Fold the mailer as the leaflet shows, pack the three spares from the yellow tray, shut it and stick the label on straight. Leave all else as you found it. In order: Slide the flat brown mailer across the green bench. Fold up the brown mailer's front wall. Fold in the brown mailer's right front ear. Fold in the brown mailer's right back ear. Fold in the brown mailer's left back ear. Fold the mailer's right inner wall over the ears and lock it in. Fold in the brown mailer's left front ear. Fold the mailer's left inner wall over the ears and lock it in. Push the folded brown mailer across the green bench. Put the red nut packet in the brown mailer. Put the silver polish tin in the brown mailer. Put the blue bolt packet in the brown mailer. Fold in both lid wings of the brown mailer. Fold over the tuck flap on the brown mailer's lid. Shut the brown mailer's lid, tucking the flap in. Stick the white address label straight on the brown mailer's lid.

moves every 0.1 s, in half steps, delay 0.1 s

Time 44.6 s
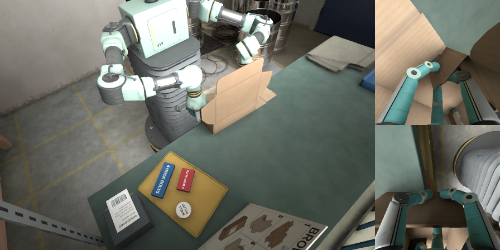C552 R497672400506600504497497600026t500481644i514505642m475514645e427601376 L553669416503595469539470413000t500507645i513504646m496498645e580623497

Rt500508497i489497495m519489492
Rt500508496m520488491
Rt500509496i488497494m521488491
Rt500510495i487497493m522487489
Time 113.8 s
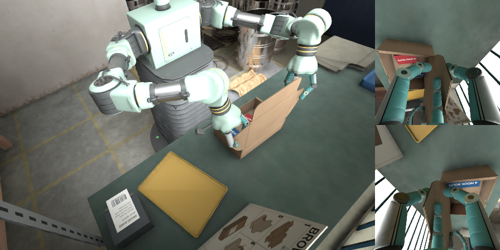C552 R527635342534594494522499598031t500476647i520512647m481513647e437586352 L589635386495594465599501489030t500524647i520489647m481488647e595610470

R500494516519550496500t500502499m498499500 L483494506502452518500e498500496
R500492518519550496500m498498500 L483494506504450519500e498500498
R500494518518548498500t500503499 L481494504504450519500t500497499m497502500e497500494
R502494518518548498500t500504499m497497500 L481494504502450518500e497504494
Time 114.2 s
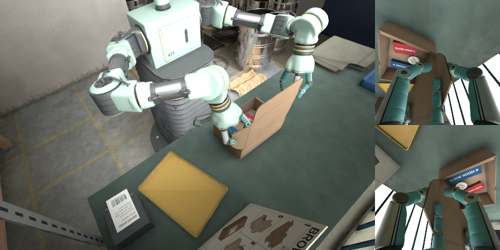C552 R528635345534594494548489587031t500475647i520512647m482513647e437587352 L586635386495594466598511516031t500525647i520489647m482487647e595610470

R502494520519548496500m496497500 L477494504502452518500t500496499m497503500e497500492
R505494527517548496500t500505499m496496500 L473494505502454518500m497504500e497500492
R510494541512536497500t500505498 L457494504503464514500t500495499m497504500e495500489
R516494556t500505498m496495500 L441496504501480508500e492506483
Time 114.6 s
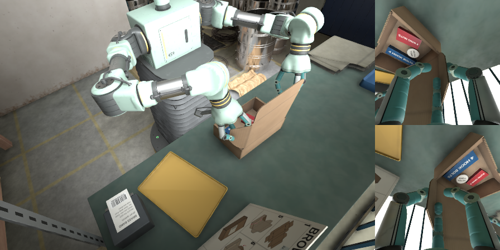C552 R528634349534594493568481571031t500476647i520512647m480512647e438587352 L582634387495594466589519541031t500524647i520489647m480489647e595610469

R524496563498494500500e529490507 L432498499498506498500
R530498561492474501500t500505498m500500499 L430500493497528490500t500495498m501499500
R535500554486458501500m502502500 L437500485497542486500m502498500
R536500544484452502500 L446500480498548484500
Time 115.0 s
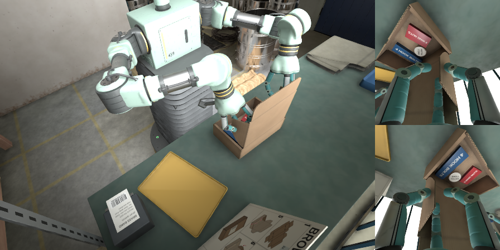C552 R533634358534594493562483577031t500477646i520512647m478510646e443585354 L572634386496594465593517533030t500523647i520489647m479489647e594610466

R537500534482450502500 L456500475498548484500
R535500526484454502500m501501500 L463500474498546484500
R526500517488466503500t500504499 L476498481497534488500
hold
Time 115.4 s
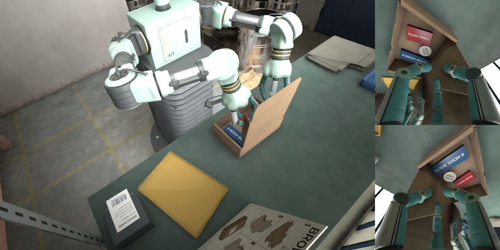C552 R539635363534594494540491591029t500479646i520512647m480511647e449584355 L566635382495594466599508508029t500522646i520489647m480489646e592608462

Rt500502500
Rt500501500 L498498500
Lt500499499
Rt500499500
R477498504498496500500 L502498520t500500499
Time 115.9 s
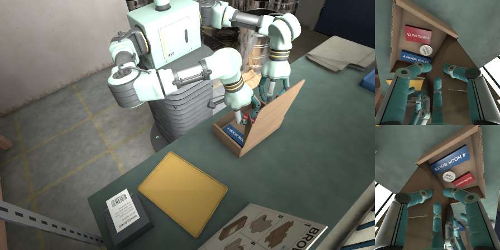C552 R539635363534594494537493592029t500480646i520512647m480512647e450584356 L565635381495594466600507505028t500521646i520489647m480489646e591608461

R441498508498490500500 L510498557500504498500t500500501
R407498504500490496500t500499501 L521490587500506496500t500501501
R392496497505494486500 L530472600498508496500
R399496485512504479500t500499501 L532440582498508496500
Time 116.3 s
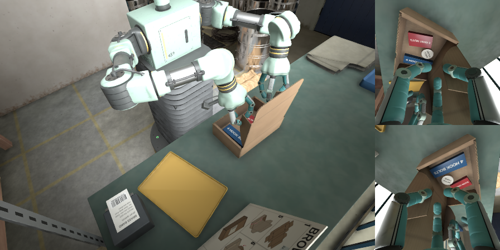C552 R530635363535593494533493594030t500478647i520512647m480512647e437585353 L568634390495594466600506503029t500522646i520489647m480489646e596608471

R418498477521512472500t500499500 L529402547t500501500
R438498473526516467500 L515378506502502496500
R453498471528518463500 L501368470507496493500
R463498466528520463500 L480376440512490485500
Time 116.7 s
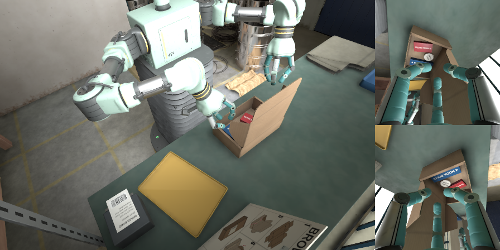C552 R518634360550587502537477590030t500477647i520512647m480512647e417595351 L572619397496594465600504500030t500523646i520489647m480489646e597595473

R468498460530520463500 L460392417514484479500
R486496446528518467500 L453414396517482476500
R508496422523516470500 L454434381514482477500
R536496403516512480500 L469454374510486481500
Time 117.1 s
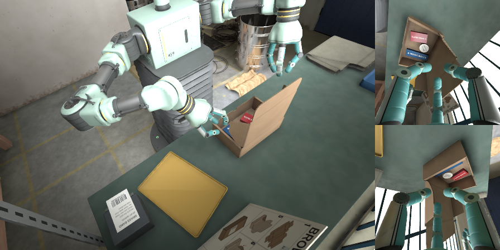C552 R514634353567574509539455581030t500477647i520512647m480512647e406604352 L567603383509596474599493508030t500523646i520489647m480489646e583575455

R556498393 L485474372505492488500
R560498406 L498488387
R545496438 L504496426
R523496472 L504498466
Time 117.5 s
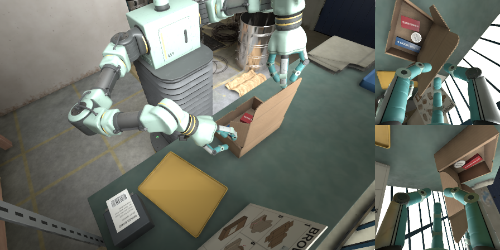C552 R523634336572569510539448576030t500477647i520512647m480512647e415607351 L564598363516596479598486512030t500523646i520489647m480489646e564568439

hold
hold
L500498504
hold
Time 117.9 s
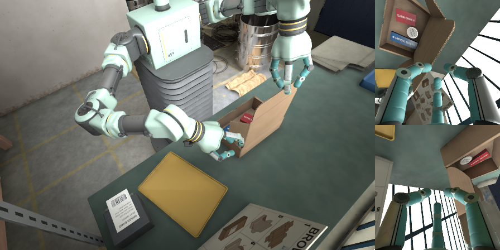C552 R524634334572569510539448576030t500477647i520512647m480512647e416606351 L564598360516596478598486512030t500523646i520489647m480489646e563568438

hold
hold
R504496504 L503500506
R504496504
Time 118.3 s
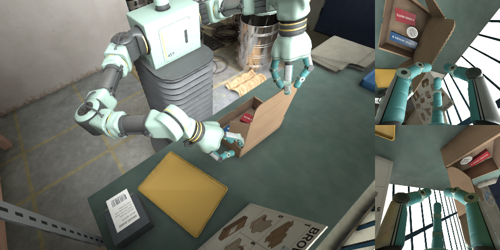C552 R524634334572569510539448576030t500477647i520512647m480512647e416606351 L565598360516596478598486512030t500523646i520489647m480489646e563568438

hold
hold
hold
L497518510502500500500
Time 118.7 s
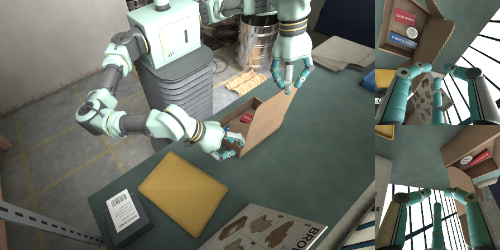C552 R525634334572569510539448576030t500477647i520512647m480512647e417606351 L565598360516596478598486512030t500523646i520489647m480489646e563568438

L494536515504500502500t500498500i498501500m502501500
L494544517t500496499i494504498m505503498
L494536517t500497500i497502500m503501500
L495520514t500496499i494503498m505503498
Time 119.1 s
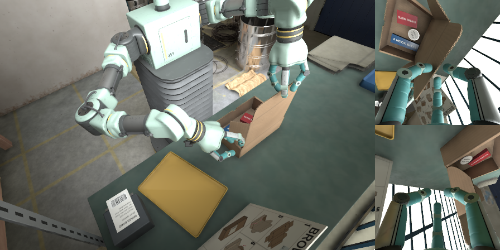C552 R525634334572569510539448576030t500477647i520512647m480512647e417606351 L564605362515597480598487512022t500520646i516491646m483490646e567572439

L495508512t500489496i487508493m513508494
Lt500497501i498501501m503502501
L497500508498500500500t500500501i499500500m500500501
L497498508496500498500t500494497i491505495m508504495
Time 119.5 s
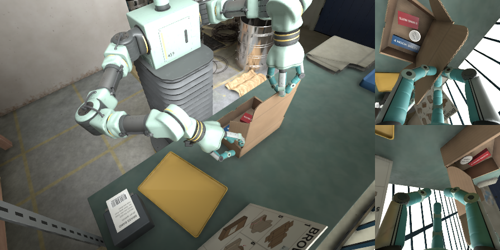C552 R525634334572569510539448576030t500477647i520512647m480512647e417606351 L563606363515597479598487512011t500515646i511494645m488494645e568573440

L497498510t500480489i476514483m524513483
L495498512494500495500t500475484i471517476m529517476
L493496513492500495500t500480487i473516478m525513480
L490496515489500493500
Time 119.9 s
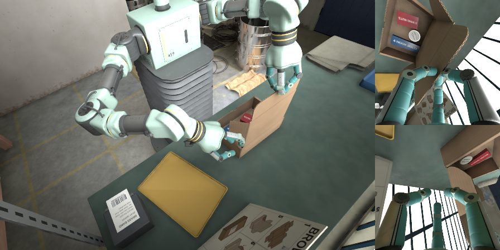C552 R525634334572569510539448576030t500477647i520512647m480512647e417606351 L563606364517596477598485513000t500509643i508495643m494500641e570574441

L488498519483500488500t500481488
L485500525478500484500e535514528
L481502530470500479500e542508539
L481506530465500474500e542500545
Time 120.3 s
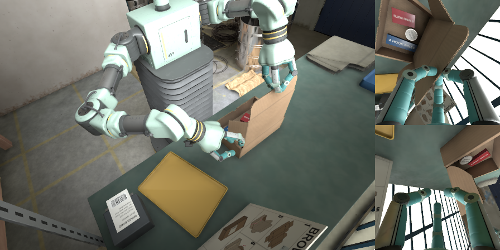C552 R525634334572569510539448576030t500477647i520512647m480512647e417606351 L561606366525591467597478514000t500509643i508495643m494500641e576576446

L481510528461500472500e538496544
L485516525459500472500e530494539
L488522519459500472500e523488535
L490532515463500474500e515490526
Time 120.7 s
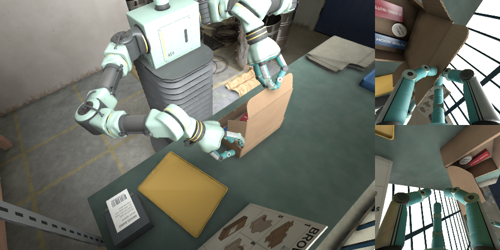C552 R524634334572569510539448576030t500477647i520512647m480512647e417606351 L558608370539576447592467520000t500509643i508496643m494500641e581574453

L493542513468500479500e508494515
L495550510479500486500e503498506
L499554506e500500500
L502554500e496500496
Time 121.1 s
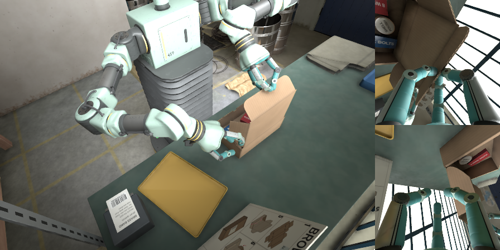C552 R525634334572569510539448576030t500477647i520512647m480512647e417606351 L557613371546562437588461525000t500509643i507496643m494501641e582571456

L504554498e495502491
L504548498e497508492
L504542498i471516475m522509482
L504536500504500504500t500489493i479512483m514505490
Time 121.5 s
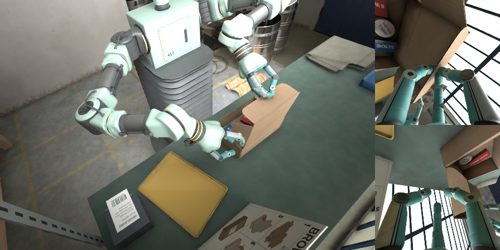C552 R525634334572569510539448576030t500477647i520512647m480512647e417606351 L558619371547561436588460526002t500509643i511494647m495500641e581570455

L502532502503502506500t500505500i496502494m496495501
L499532508501510512500t500517504i509495499m483488506
L499534512498518518500t500519505i511494499m481487506
L501534514497524524500t500521507i510493500m482487507
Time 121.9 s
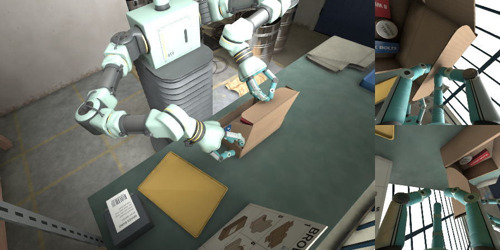C552 R524634334572569510539448576030t500477647i520512647m480512647e417606351 L556623371541563434591464522022t500517643i520489647m484492644e584575457

L506528515495526526500t500518505i507495499m490493503
L507516511496520520500t500513503i502498500m497498501
Li499501500
Lt500505501
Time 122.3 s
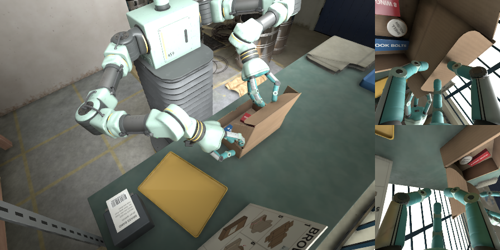C552 R525634334572569510539448576030t500477647i520512647m480512647e417606351 L556626373526564428596475511044t500533647i525485646m476486647e591583464

Lt500502501
Lt500499501
Lt500497500
L497486508507498507500t500506499i507496500m493496499
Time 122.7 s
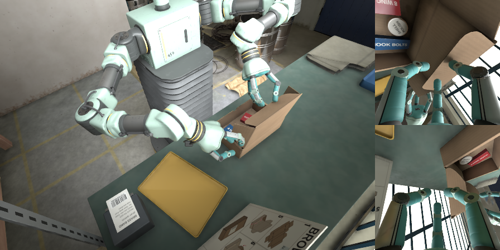C552 R525634334572569510539448576030t500477647i520512647m480512647e417606351 L556626373525564428596475511043t500534648i524487646m476486647e591584465

L484454516519498514500m493496500
L468424535526498521500
L455408560530500523500
L473428582525500527500t500490500i491505500m509505500
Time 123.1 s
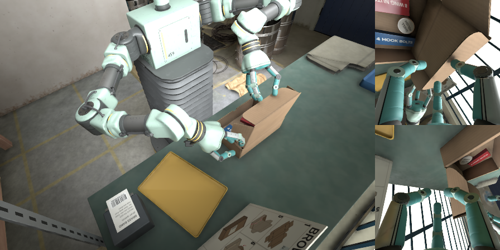C552 R525634334572569510539448576030t500477647i520512647m480512647e417606351 L552618377519575436598483510057t500540647i530483646m469482647e590576466

L516464592515500532500t500488500m511506500e536498580
L563502593506498535500t500487500i491505500
L595526588500496536500
L608538586496496538500t500494500
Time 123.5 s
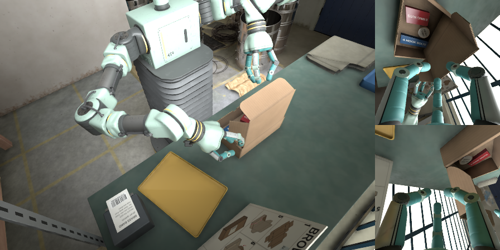C552 R525634334572569510539448576030t500477647i520512647m480512647e417606351 L558615392505581441600500510034t500527647i521488646m480488647e597579482

L610542582494496536500t500495498i494503498m506504498
L611546570494496538500t500498500i499500500m501501500
L614548548494494540500m499500500
L612550510494494542500
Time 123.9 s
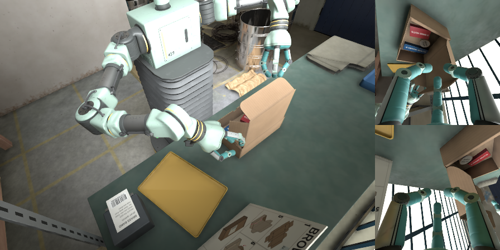C552 R525634334572569510539448576030t500477647i520512647m480512647e417606351 L576623404489578439597522512028t500523647i519489646m482490646e603593504

L604548463494494540500
L596546426494494538500
L588544405494494536500
L569536417495494530500
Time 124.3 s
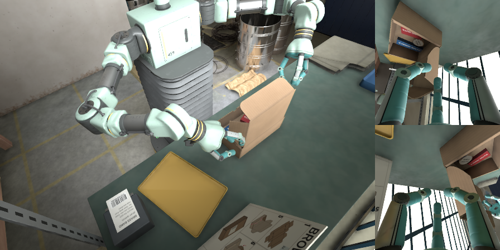C552 R525634334572569510539449576030t500477647i520512647m480512647e417606351 L592631395474572436589544514030t500523647i519488646m480489647e603602501

L542522448
L518508480497498508500
hold
hold
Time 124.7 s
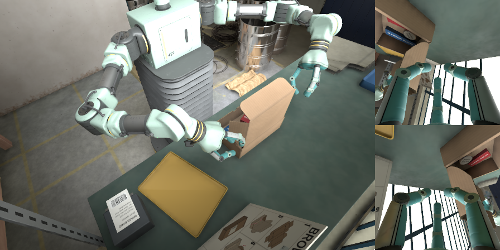C552 R525634334572569510539448576030t500477647i520512647m480512647e417606351 L598634388469569435585551514030t500523647i519488646m480489647e603605495

hold
R522500522 L469498485
R544502545500498500500 L443500470e497494474
R556502560e547502497 L426502462e494496465
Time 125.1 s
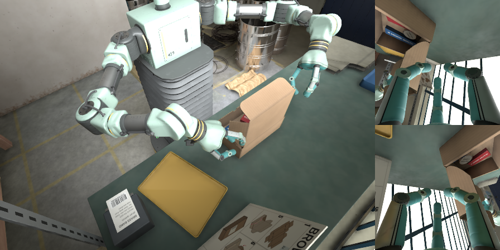C552 R528634337572569510539448576030t500477647i520512647m480512647e419606351 L594634386469569434585551514030t500523647i519488646m480489647e603605494

R552502558e542498498 L427502466500498500500
R537502554 L436502481
R518508554 L442506496
R500514554 L448512515
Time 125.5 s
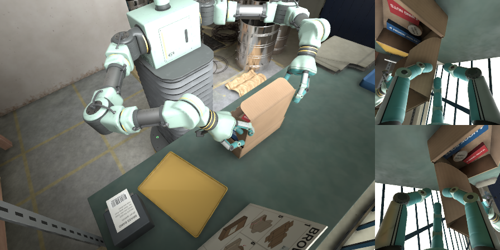C552 R534635345572569510539449577028t500477647i518507645m480512647e423606351 L584635382470569434585551515028t500523647i517492645m480489647e602605491

R486518553i503505502 L453516527i503496502
R479520550i503507502 L458520536i503494503m501499500
R473520547500500498500i502507502 L462522540i503494503
R471524545i502507502 L466524541i503494502
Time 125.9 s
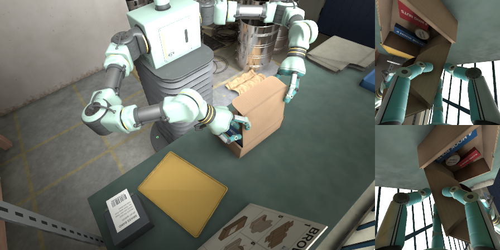C552 R532638353572569510538449577031t500477647i521510646m478511647e420608351 L577638386470569434585551515031t500523647i520490647m477489647e603607495

R469528543i501506501m502501500 L468528541i502494501m504499499
R470534539i500505501m503500500 L470534539i501495501
R472538535m504500500 L474538537m505499499
R473542529m505499499 L478542534i499497500m505500499
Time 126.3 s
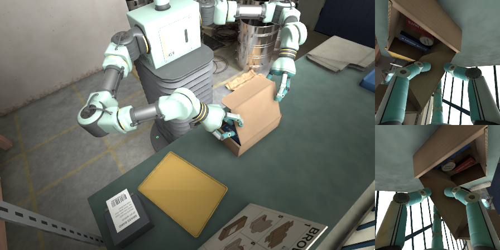C552 R527643359572568510538448577034t500477647i521513647m477513648e415611352 L573643393470569434585551515034t500523647i522487648m478487647e603609501

R475542526 L483542530
R482532516i498502500m506498498 L490532521m505502499
Li497499500
R496506504i497501499m506496498 Li497499499m505504498
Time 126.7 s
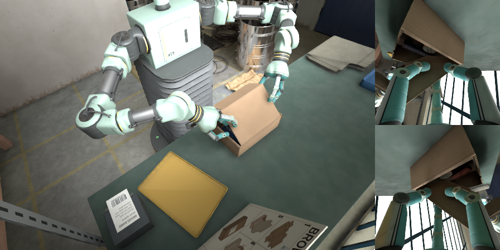C552 R524649362572568510538448577034t500477647i522513648m479515648e412615352 L570648396470569434585551515034t500523647i523487648m480485647e603612504

Rm506495498 L498500502i496499499m505505498
Ri496501499m506494498 Lm504506498
Ri496500499m506493497 Li495499498m504506498
R494500499 L498502504i495500499m504506498
R486502501m507492497 L495506506i495500499m505506498
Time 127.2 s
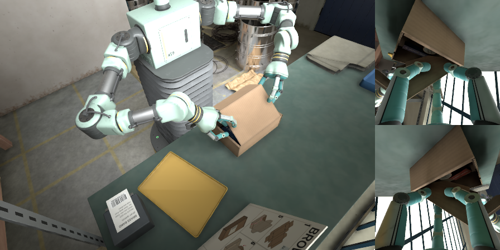C552 R524649363572568510538448577033t500477647i521512647m479514647e411615352 L570649397470569434585551515032t500523647i521488647m479487647e603612504

R466496500500502504500t500492500i504505499m499497498 L495510508m505506498
R442478500497504506500t500488500i510508499m494501498 L495508508i496499499
R424462518495510514500i513509499m493503498e451454505 L495504506
R418450550490516521500i512508499m493505499 Lm506507498
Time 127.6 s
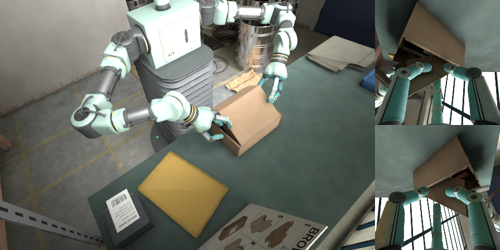C552 R516647363570571508541450577047t500467647i527518646m475513645e405612353 L570650397470569434585551514031t500523647i519489646m479487647e603613505

R425452581487524531500i507503500m495505501
R435454600484526535500i501499501 Lm507506497
R461464606483528532500i498497501 Li498497500
R498476612481526528500 Li499497500m508506497
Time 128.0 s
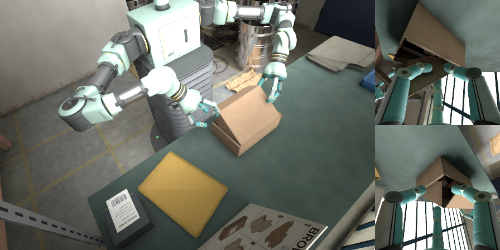C552 R505640377557582493559465573056t500465647i533520646m470517646e408600352 L570650398470569434585551514030t500523647i519490646m478488647e603613505

R539492611479524524500i498498500e702422495
R571504608480520520500e734428517 Lm508506497
R590512602482518516500e735440541 Li499497500
R598514599483516512500e725452564 Li499497500m508506496
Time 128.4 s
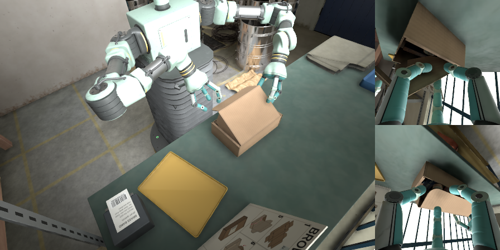C552 R514640393545586477571481568055t500465647i531518646m470518646e443588353 L570650397470569434585551514031t500523647i519489646m479488647e603613505

R598516597483514512500e709468582 Li499497500
R598516597483514512500e693488595 Lm508507496
R580514581487512511500e650502586
R551508554491508505500
